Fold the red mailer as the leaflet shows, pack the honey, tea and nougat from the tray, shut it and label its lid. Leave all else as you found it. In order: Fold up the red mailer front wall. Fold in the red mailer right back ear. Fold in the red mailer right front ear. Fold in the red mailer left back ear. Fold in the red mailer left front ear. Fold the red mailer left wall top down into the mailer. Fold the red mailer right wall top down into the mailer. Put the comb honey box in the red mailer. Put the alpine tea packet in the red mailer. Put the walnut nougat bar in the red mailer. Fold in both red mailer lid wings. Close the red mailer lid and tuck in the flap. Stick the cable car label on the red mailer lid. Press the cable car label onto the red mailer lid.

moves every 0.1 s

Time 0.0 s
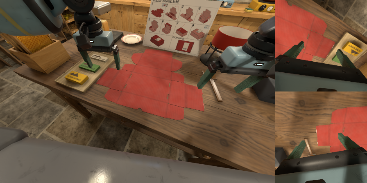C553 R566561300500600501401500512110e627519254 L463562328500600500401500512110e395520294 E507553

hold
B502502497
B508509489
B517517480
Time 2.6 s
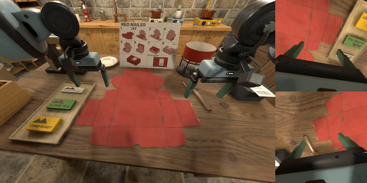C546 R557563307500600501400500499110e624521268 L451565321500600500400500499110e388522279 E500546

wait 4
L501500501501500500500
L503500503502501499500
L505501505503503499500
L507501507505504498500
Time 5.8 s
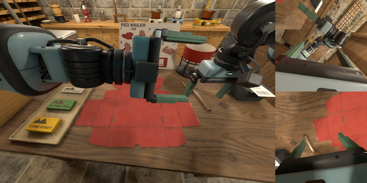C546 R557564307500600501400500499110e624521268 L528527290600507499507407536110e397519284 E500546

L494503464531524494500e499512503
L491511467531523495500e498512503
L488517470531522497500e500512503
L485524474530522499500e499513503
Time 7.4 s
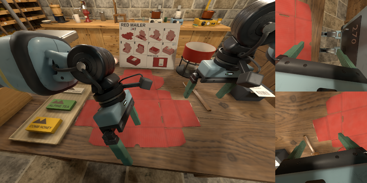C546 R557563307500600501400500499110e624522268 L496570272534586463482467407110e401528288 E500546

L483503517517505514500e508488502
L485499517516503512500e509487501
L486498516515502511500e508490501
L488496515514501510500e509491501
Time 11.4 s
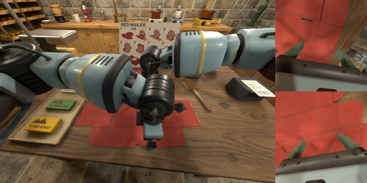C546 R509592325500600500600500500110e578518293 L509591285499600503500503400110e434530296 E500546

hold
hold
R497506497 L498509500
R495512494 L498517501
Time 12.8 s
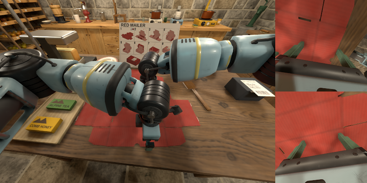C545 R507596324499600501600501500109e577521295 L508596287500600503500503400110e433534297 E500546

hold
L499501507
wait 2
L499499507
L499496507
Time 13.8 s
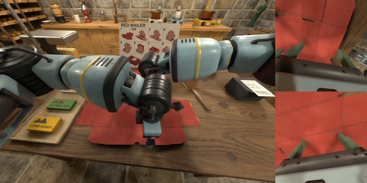C545 R507596324499600501600501500109e577521295 L508591288500600504500504400110e433532297 E500546

L500477516506500500500
L499476517506499500490
L494485503503499500500
L485499486499499499481e486494498
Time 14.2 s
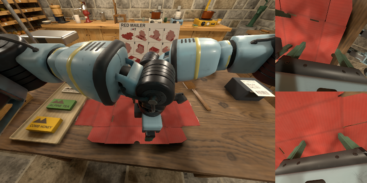C545 R507596324499600501600501500109e577521295 L506584288500600508500508400093e432526296 E500546

L470516476496500496500e467509499
L457527478496501492484e445522495
L452527486497501491500e435524488
L455518495499500491500e437517481
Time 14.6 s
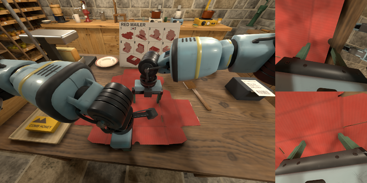C545 R508597324499600501600501500110e577521295 L489594280511599504500504400070e411534293 E500546

L466510502500500493500e449511480
L476507505499500495500
L487501509500500497500
L494499510500500498500
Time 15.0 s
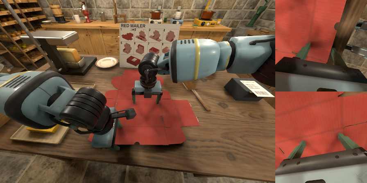C545 R507597324499600501600501500110e577521295 L480596281518598504501504400070e394538286 E500546

L497488513499501495500
L498478517499501493500
L497474524500500493500
L498475530501500493500
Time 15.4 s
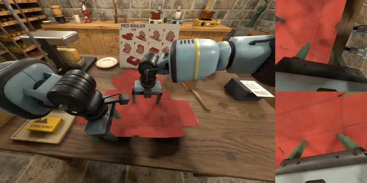C545 R507597324499600501600501499109e577521295 L479587288528596503500503400071e388537282 E500546

R501517498 L498480536501500493500
L498488540500499494500
L498498540499499495500
L499507539499500497500e503506503
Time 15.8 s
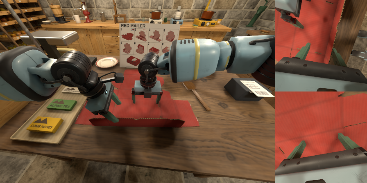C545 R507597324499600501600501499109e577521295 L478582303536593501500501400070e385538280 E500546

L500515537501500498500e504508504
L500522533503500498500e505511504
L500528524502500498500
L500531516
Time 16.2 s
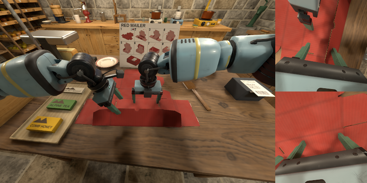C545 R507597325499600501600501499109e577521295 L478587313540592501500502400071e387541282 E500546

L500536513
L500540510
L500539508
R500503504499500500500 L500502504500500500500
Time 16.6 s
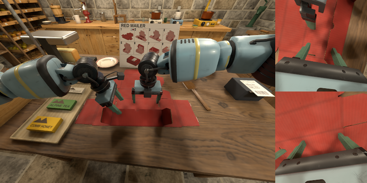C545 R507597325499600501600501499109e577521295 L478592315541591499500499400070e387544282 E500546

hold
hold
L500503500503500501503
L500503500502500501503
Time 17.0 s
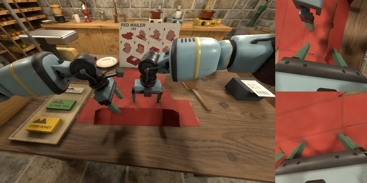C545 R507596325499600501600501498110e577521294 L478588314541591498499498400073e387543281 E500546

hold
L500501498502500501473
L499494488505501503500
L498488479507501504467
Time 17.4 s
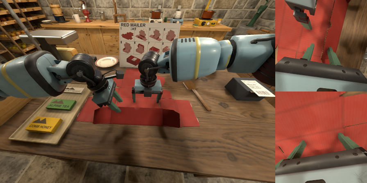C546 R507596325499600501600501499110e577520294 L478586310539592502498503400039e386542280 E500546

L498488470503501504500e494486495
L498491465498500503476e496489496
L499498465497500503500e496494497
L499503470498500502487e499498498
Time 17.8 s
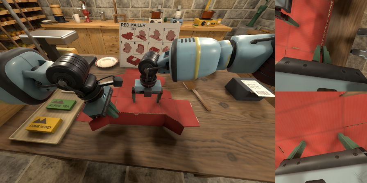C545 R507596325499600501600501499110e577521295 L477583296535594501498502400004e384537278 E500546

L500507483499500502500
R500502499 L500507496
R500500499499500499500
R502498502499501499500
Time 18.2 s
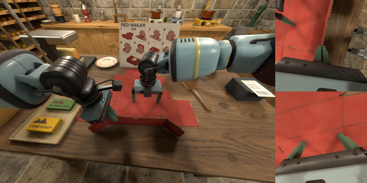C546 R507596325500600501600501498110e577520294 L477583294534594502497503400002e383537278 E500546

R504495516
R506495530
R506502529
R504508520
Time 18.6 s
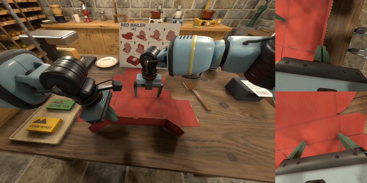C546 R510596335500600500600500498110e575523295 L477583294534594502497503400002e383537278 E500546

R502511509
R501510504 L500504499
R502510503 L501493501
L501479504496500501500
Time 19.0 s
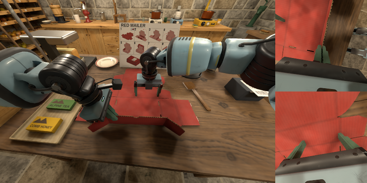C545 R510597336499600500600501498110e575524296 L477580294534594501497502400002e384536278 E500546

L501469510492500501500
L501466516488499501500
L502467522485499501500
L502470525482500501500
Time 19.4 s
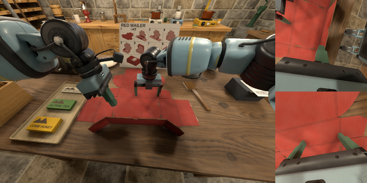C545 R510597336499600500600501498110e574525296 L478566301533593483498483401000e389531282 E500546

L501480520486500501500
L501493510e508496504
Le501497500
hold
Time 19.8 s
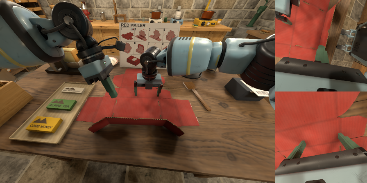C545 R510596336499600500600501498110e574524296 L478561304533591475498474403000e394529285 E500546

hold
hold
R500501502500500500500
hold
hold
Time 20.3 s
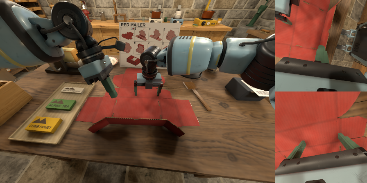C546 R510596336499600499600501498110e574524295 L478562304533591475498474403000e393529284 E500546

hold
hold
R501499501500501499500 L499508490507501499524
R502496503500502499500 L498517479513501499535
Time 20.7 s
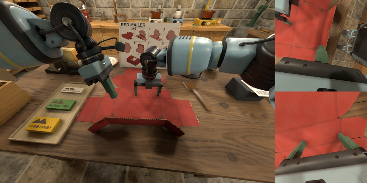C546 R509596336499600500600501498110e574524295 L478562304533591477498476403000e392529283 E500546

L497522474516501498500
R500499501 L497524476515501498519
R500504501 L498530486510500499500
R500507501 L500535496504500500488
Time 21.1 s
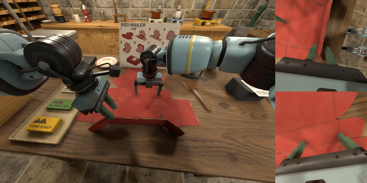C545 R510596337500600500600500496110e574524296 L477574294534594498496499400031e384533278 E500546

R500508500 L500534501e498514500
R501510500 L500527503500500500478e499510500
R501511500 L500516504
hold
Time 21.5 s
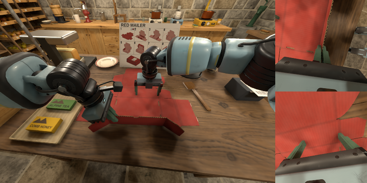C545 R510597338499600500600501497110e574525296 L477585295534594499497501400003e384538278 E500546

L500503501
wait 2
L500501502
L500490503
L500476506498500500500
